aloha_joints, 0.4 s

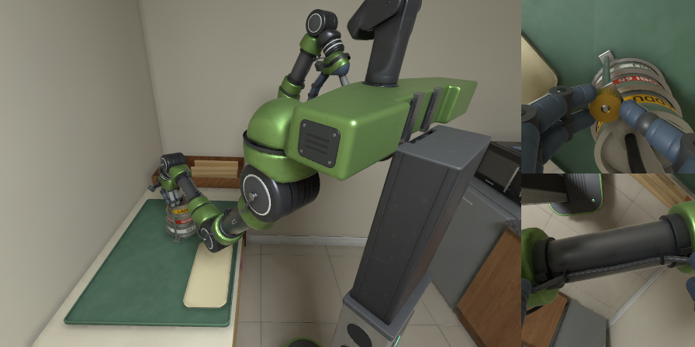R joints -5 80 126 -4 114 2, 276 -198 1513, 0 0 -100, 100 0 0, 126, tips 0 -75 146, 12 74 147, -12 74 147. L joints -1 34 82 -7 -76 -170, 722 217 1043, 1 0 -100, 99 16 1, 18, tips 0 18 145, 12 -17 146, -12 -17 146. Torso joints 699. Base. Camera -204 534 1697, 65 -59 -48, -66 -75 3
[-0.026, 0.596, 1.427, -0.123, -1.326, -2.964, 0.14, 0.000, 0.018, 0.145, 0.012, -0.017, 0.146, -0.012, -0.017, 0.146, -0.091, 1.394, 2.195, -0.064, 1.998, 0.043, 1.00, 0.000, -0.075, 0.146, 0.012, 0.074, 0.147, -0.012, 0.074, 0.147, 0.699, 0.000, 0.000, 0.000]

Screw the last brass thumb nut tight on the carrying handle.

[-0.052, 0.614, 1.399, -0.289, -1.370, -2.719, 0.18, 0.000, 0.020, 0.145, 0.012, -0.019, 0.147, -0.012, -0.019, 0.147, -0.091, 1.393, 2.195, -0.064, 1.998, 0.043, 1.00, 0.000, -0.075, 0.146, 0.012, 0.074, 0.147, -0.012, 0.074, 0.147, 0.699, 0.000, 0.000, 0.000]
